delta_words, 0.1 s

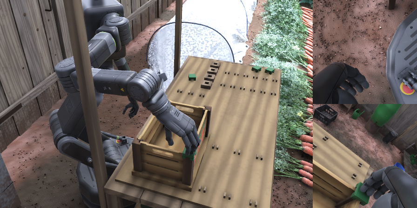R 68 624 681, 1 100 0, 94 -1 -34, 44, tips 15 17 125, 22 76 126, 4 77 126, -12 77 121, -27 79 109. L -210 1260 1679, -61 76 -22, -72 -65 -24, 42, tips 15 -18 125, 21 -75 125, 4 -75 125, -12 -76 122, -27 -78 109. Base. Camera 1672, -1 57 82, 100 1 0

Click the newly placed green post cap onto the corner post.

R up 9 tipleft 1 open 1t500500500i500499500m500500500r500500500l500500500 L right 0 close 1t500500499i500500500m500500500r500500500l500500500 B500500500
